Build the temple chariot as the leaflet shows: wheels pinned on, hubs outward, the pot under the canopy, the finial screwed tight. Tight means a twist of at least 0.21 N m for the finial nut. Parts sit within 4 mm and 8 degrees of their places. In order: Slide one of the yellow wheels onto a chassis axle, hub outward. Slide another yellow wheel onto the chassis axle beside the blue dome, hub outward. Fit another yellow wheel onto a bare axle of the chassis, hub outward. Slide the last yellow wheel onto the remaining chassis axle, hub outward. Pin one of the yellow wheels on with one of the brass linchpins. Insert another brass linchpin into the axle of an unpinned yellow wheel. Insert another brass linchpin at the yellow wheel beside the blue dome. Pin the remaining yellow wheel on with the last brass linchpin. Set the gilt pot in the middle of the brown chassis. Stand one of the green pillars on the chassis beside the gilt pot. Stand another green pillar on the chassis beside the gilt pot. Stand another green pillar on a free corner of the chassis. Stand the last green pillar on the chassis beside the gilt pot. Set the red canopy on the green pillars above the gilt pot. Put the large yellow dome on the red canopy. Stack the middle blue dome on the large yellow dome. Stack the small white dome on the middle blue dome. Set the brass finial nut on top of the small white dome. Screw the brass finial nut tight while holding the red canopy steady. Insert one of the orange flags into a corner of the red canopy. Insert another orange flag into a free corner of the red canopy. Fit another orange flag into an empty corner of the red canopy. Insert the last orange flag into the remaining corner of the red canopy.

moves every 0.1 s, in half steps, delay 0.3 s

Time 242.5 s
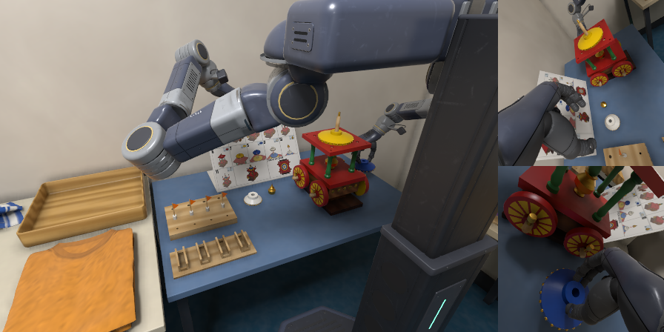C529 R626641515501600501401501489032t515513625i524561625m506559627r490540559l479539554e674559453 L490572453500600500419500442054t515488624i524419625m507418625r490460566l479461559e453556374

R476396481500492500500
R476398481498492499500t500523496r500502499l500501499
R476398481497492501500e505452509
R472400480499490502500e501450512
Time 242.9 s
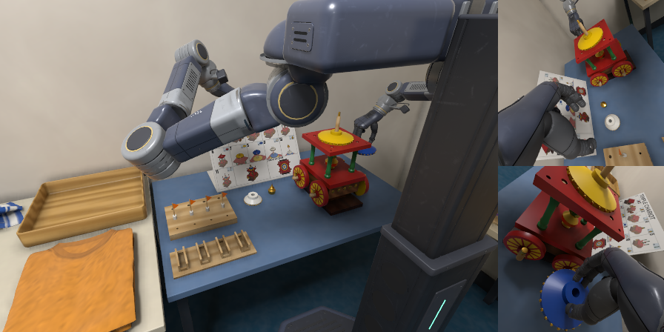C529 R621615511500600501402500483032t515513625i524561625m505559627r490541557l478541552e680548452 L490572453500600500419500442054t515488624i524419625m507418625r490460566l479461559e453557374

R468402475500488500500e499450511
R461406470500486500500e492456516
R452410466500484500500e488458521
R447416463500484500500e484456523 Le498502504
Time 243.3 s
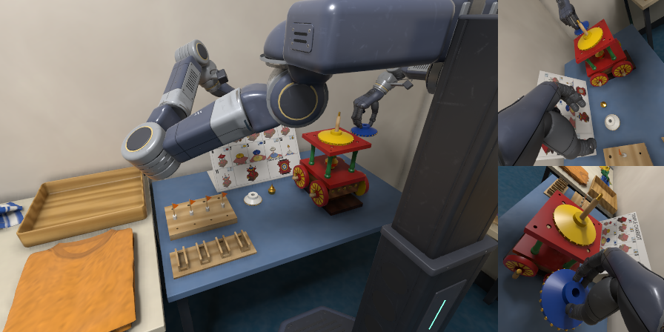C529 R615593507500600500403500476032t515513625i524561625m505559627r490543556l478542551e682537453 L490572453500600500419500442054t515488624i524419625m507418625r490460566l479461559e453557374

R446418460499482502500e479458525
R441424458499480502500e472462531
R432442449498476499500e468470533
R428464447500476500500e462478537
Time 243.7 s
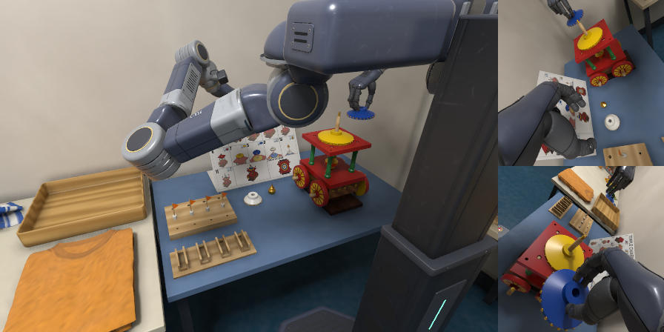C529 R605573500501600501406501465032t515513625i524561625m505559627r490543556l478542551e680527457 L490572453500600500419500442054t515488624i524419625m507418625r490460566l479461559e453557374

R428488447500476500500e459490538
R444510459499480502500
R471528477499490502500
R491528491
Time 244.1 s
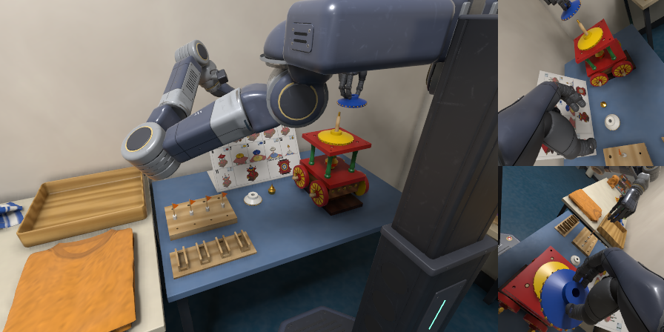C529 R590560490501600501414501450032t515513625i524561625m505559627r490543556l478542551e673520464 L490572453500600500419500442054t515488624i524419625m507418625r490460566l479461559e453557374

R500514496500500500500t499523496m501486493
hold
R501498498
hold
